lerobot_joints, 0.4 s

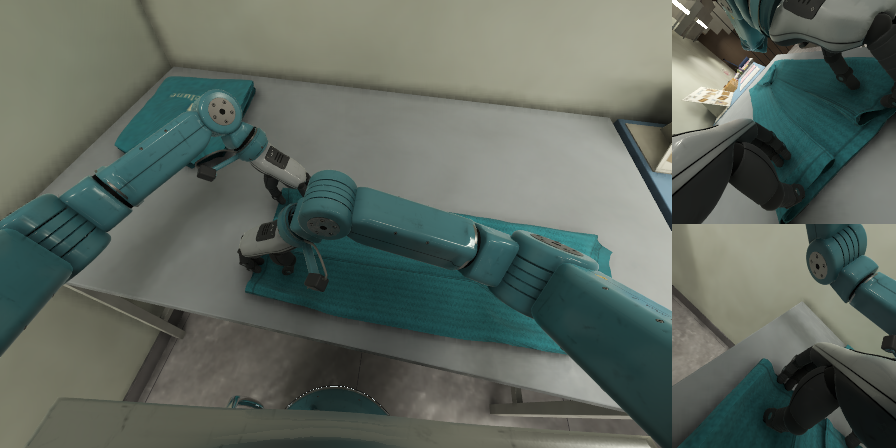R joints 61 6 -74 99 52 -66 0, 376 135 22, 0 2 -100, 12 99 2, 38, tips 15 20 124, 21 73 125, 4 74 125. L joints 63 29 -54 76 89 -77 -66, 532 115 22, 5 -3 -100, 16 99 -2, 38, tips 15 -20 124, 21 -73 125, 4 -73 126. Torso joints 251. Base. Head 3 56. Camera 162 4 493, 56 3 -83, 5 -100 0
{"right_j1.pos": 60.6, "right_j2.pos": 6.0, "right_j3.pos": -74.3, "right_j4.pos": 99.5, "right_j5.pos": 51.9, "right_j6.pos": -66.0, "right_j7.pos": -0.1, "right_grip.pos": 40, "right_thumb_x.pos": 14.9, "right_thumb_y.pos": 20.3, "right_thumb_z.pos": 124.1, "right_index_x.pos": 21.2, "right_index_y.pos": 73.3, "right_index_z.pos": 125.4, "right_middle_x.pos": 3.7, "right_middle_y.pos": 73.7, "right_middle_z.pos": 125.4, "left_j1.pos": 63.4, "left_j2.pos": 28.5, "left_j3.pos": -53.6, "left_j4.pos": 76.5, "left_j5.pos": 88.6, "left_j6.pos": -77.5, "left_j7.pos": -66.3, "left_grip.pos": 39, "left_thumb_x.pos": 14.9, "left_thumb_y.pos": -20.3, "left_thumb_z.pos": 124.3, "left_index_x.pos": 21.0, "left_index_y.pos": -73.2, "left_index_z.pos": 125.4, "left_middle_x.pos": 3.7, "left_middle_y.pos": -73.0, "left_middle_z.pos": 125.7, "t1.pos": 251.4, "forward.pos": 0.0, "left.pos": 0.0, "turn_left.pos": 0.0, "pan.pos": 3.1, "tilt.pos": 56.0}

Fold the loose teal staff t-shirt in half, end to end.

{"right_j1.pos": 60.1, "right_j2.pos": 6.0, "right_j3.pos": -74.6, "right_j4.pos": 98.8, "right_j5.pos": 51.6, "right_j6.pos": -65.3, "right_j7.pos": -0.6, "right_grip.pos": 40, "right_thumb_x.pos": 15.1, "right_thumb_y.pos": 20.0, "right_thumb_z.pos": 124.1, "right_index_x.pos": 21.2, "right_index_y.pos": 73.6, "right_index_z.pos": 125.4, "right_middle_x.pos": 3.7, "right_middle_y.pos": 73.7, "right_middle_z.pos": 125.3, "left_j1.pos": 63.0, "left_j2.pos": 28.3, "left_j3.pos": -53.7, "left_j4.pos": 75.7, "left_j5.pos": 88.4, "left_j6.pos": -77.0, "left_j7.pos": -67.1, "left_grip.pos": 39, "left_thumb_x.pos": 15.1, "left_thumb_y.pos": -20.2, "left_thumb_z.pos": 124.3, "left_index_x.pos": 21.0, "left_index_y.pos": -73.6, "left_index_z.pos": 125.4, "left_middle_x.pos": 3.6, "left_middle_y.pos": -73.1, "left_middle_z.pos": 125.6, "t1.pos": 251.3, "forward.pos": 0.0, "left.pos": 0.0, "turn_left.pos": 0.0, "pan.pos": 3.3, "tilt.pos": 56.0}
